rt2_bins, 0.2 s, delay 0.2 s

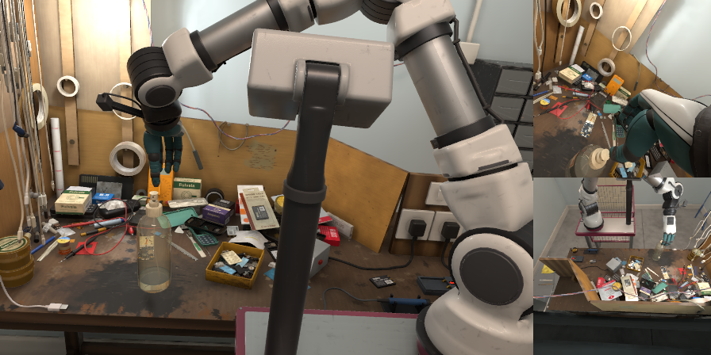R 578 428 1004, 1 0 -100, 100 0 1, 52, tips 14 13 124, 21 80 125, 4 81 125, -12 80 122. Camera -179 284 1325, 92 -9 -38, -5 -99 10

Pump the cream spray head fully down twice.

0 128 128 127 128 128 128 116 128 128 128 128 128 128 128 128 128 128 128 128
